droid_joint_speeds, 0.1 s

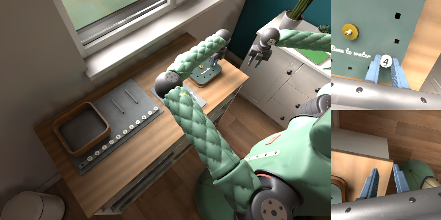R joints 99 98 -97 136 -90 92 108, 455 -512 90, 0 0 -100, -94 -34 0, 30. L joints 95 -10 -100 80 -83 80 84, 650 -387 44, 0 0 -100, -9 -100 0, 23. Torso joints 526. Base. Camera 303 452 968, 32 -36 -88, -73 -69 1

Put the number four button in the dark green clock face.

[0.00, 0.00, 0.00, -0.01, 0.00, 0.00, -0.01, 0.72, -0.03, -0.01, -0.03, -0.02, -0.02, -0.02, -0.01, 1.00, 0.000, 0.000, 0.000, 0.00]
